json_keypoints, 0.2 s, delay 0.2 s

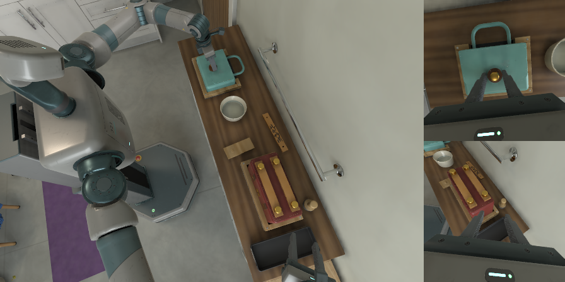R 560 -597 229, 46 45 -77, 71 -71 0, 60. L 591 285 93, 18 -1 -98, -6 -100 0, 46. Base. Camera 356 -437 1015, 7 34 -94, 93 -37 -6
{"right": {"points": [505.8, -651.5, 321.4, 532.0, -568.7, 229.4, 588.9, -625.5, 229.6]}, "left": {"points": [570.3, 286.6, 210.6, 589.6, 252.7, 92.5, 593.3, 318.2, 92.5]}, "base": [0.0, 0.0, 0.000]}

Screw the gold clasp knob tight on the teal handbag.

{"right": {"points": [505.6, -651.2, 321.5, 531.8, -568.5, 229.4, 588.7, -625.3, 229.7]}, "left": {"points": [589.6, 284.8, 213.0, 594.3, 252.6, 93.0, 584.9, 317.4, 93.1]}}
